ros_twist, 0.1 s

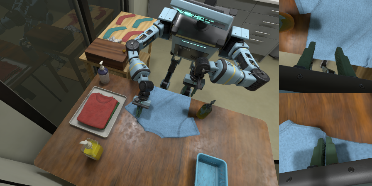R 736 -159 23, 61 4 -79, 9 -100 1, 5. L 523 81 164, 17 0 -98, 8 -100 1, 42. Base. Camera 1112 -4 871, -53 -22 -82, -43 90 4

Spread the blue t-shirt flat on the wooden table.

right_twist: {linear: {x: -0.075, y: 0.003, z: 0.000}, angular: {x: 0.00, y: 0.00, z: 0.00}}
right_gripper: {position: 0.007}
left_twist: {linear: {x: 0.000, y: 0.000, z: 0.000}, angular: {x: 0.00, y: 0.00, z: 0.00}}
left_gripper: {position: 0.042}
cmd_vel: {linear: {x: 0.072, y: -0.004}, angular: {z: 0.00}}
